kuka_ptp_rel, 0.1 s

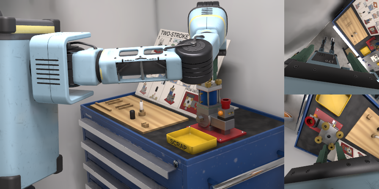R joints 95 79 -68 92 -90 107 3, 395 -539 175, 0 0 -100, -17 99 0, 26. L joints 162 -2 -117 58 -25 105 -126, 361 -10 478, 0 0 -100, 0 -100 0, 110. Torso joints 509. Base. Camera -997 -889 558, 88 37 -29, 37 -93 -6

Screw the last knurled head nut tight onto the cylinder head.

R: PTP_REL {A1 0.99, A2 0.00, A3 -1.53, A4 -0.06, A5 0.17, A6 -0.31, A7 -11.85}
L: PTP_REL {A1 -0.28, A2 0.03, A3 -0.09, A4 0.13, A5 -0.01, A6 -0.15, A7 -0.04}
SET_torso({t1 1.0})
